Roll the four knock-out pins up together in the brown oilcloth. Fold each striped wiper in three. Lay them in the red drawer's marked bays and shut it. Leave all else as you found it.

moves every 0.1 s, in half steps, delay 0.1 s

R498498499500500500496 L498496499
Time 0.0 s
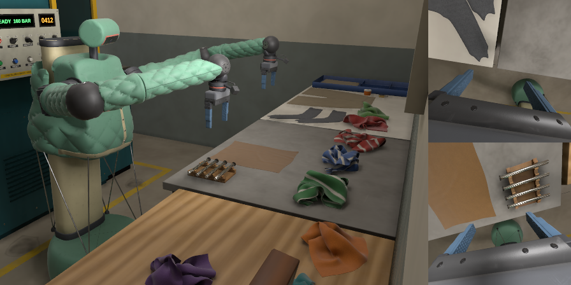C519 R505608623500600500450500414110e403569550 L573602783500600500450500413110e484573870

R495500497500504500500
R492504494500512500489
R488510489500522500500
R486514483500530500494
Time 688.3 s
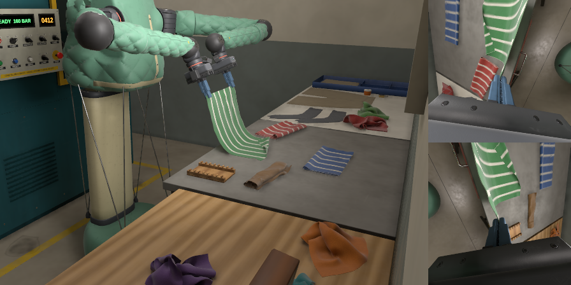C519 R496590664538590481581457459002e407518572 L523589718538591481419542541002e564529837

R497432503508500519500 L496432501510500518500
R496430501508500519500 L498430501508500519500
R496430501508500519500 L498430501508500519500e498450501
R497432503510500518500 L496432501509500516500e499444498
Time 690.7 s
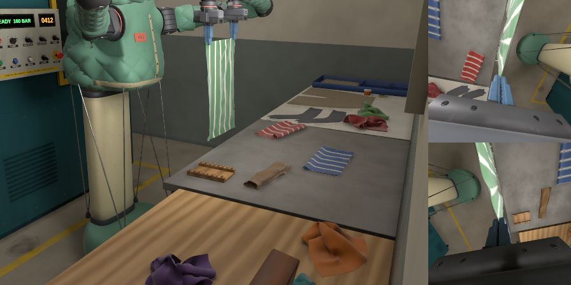C519 R495538665500600500589499455002e406490576 L522537718500600500411500545002e563499836

hold
hold
hold
hold
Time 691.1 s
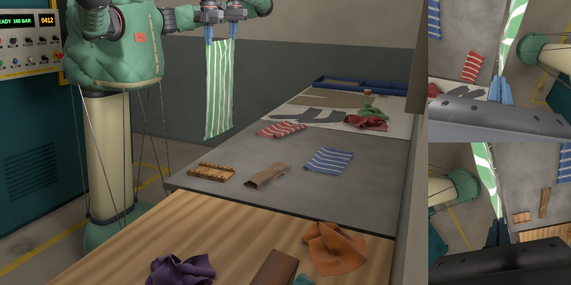C519 R495538665500600500589499455002e406490576 L522537718500600500411500545002e563499836

hold
hold
hold
hold
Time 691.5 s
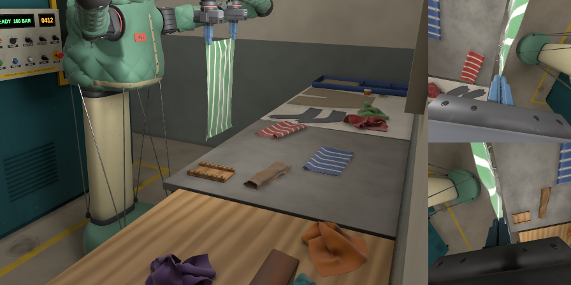C519 R495538665500600500589499455002e406490576 L522537718500600500411500545002e563499836

hold
hold
hold
hold
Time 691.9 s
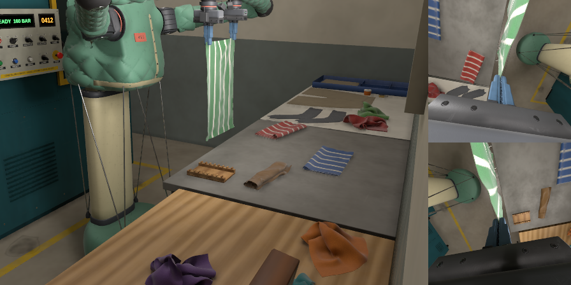C519 R495538665500600500589499455002e406490576 L522537718500600500411500545002e563499836

hold
hold
hold
hold
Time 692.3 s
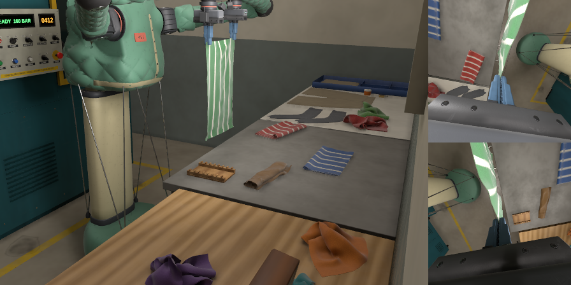C519 R495538665500600500589499455002e406490576 L522537718500600500411500545002e563499836

hold
hold
R499508502 L497508503
R497522503 L497522503
R496536501 L496536501
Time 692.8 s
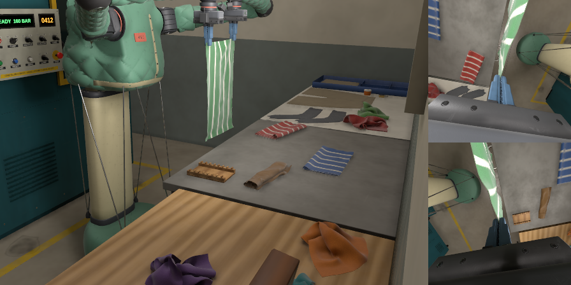C519 R495540665500600500589499455002e407492575 L521539718500600500411500545002e563500836

R496542501 L498544501e503520497
R500548500 L500548500e503524497
R506548498501500502500 L506546498500500500500
R515546493501500504500 L513546494502500501500
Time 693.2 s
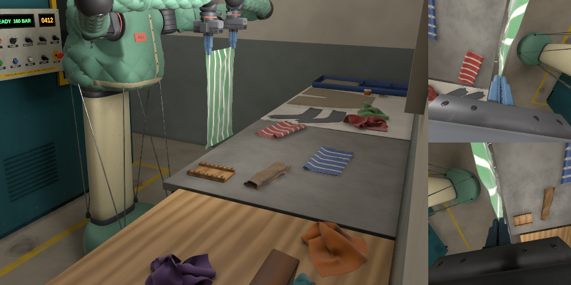C519 R495550665500600500589500455002e408497575 L522549718500600500411500545002e563505836

R522542491504500505500 L522542489503500503500
R529538487504500505500e521522502 L529538485502500506500
R535534483 L535536483502500506500
R538530480501500504500 L540532481502500506500
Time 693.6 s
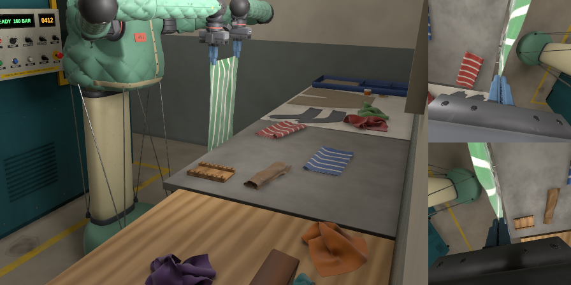C519 R500558662497600502589504455002e410501575 L527557715497600502411496545002e564509835

R542530479502502506500 L542530481504500505500
R545526478504500507500 L545526478504500505500
R547524477504500507500 L549524475502500506500e506516477
R549524475502500506500 L549522475502500506500
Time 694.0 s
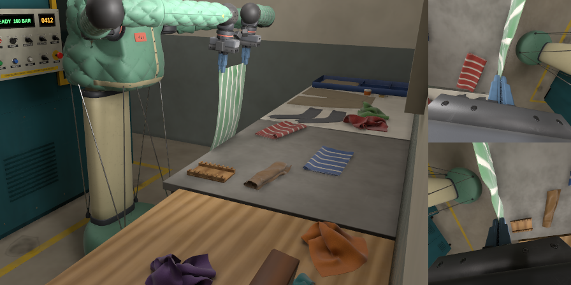C519 R510565657492600504589509455002e415504576 L537563711492600504411491545002e565513832

R547524477501500504500e540514515 L547522477502500506500
R547524477502500506500 L547524477504500505500
R547524475504500505500 L549526476504500505500
R547528477504500505500 L549528475502500506500
